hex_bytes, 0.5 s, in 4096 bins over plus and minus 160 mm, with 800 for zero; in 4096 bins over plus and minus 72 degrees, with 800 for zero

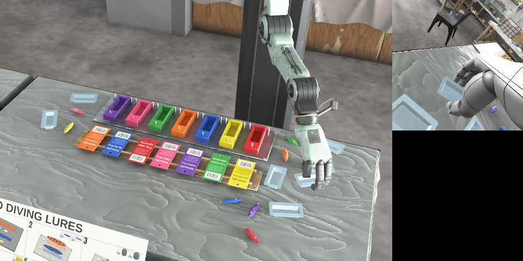R 372 1058 1125, 0 100 -3, 18 -3 -98, 49, tips 20 21 149, 31 89 150, 8 89 150, -13 49 76. Base. Camera 1113, 1 62 78, 100 -2 0

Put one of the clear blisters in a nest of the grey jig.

5322FF6DD8018155AFB47800800800800800800800800800800800800800800800
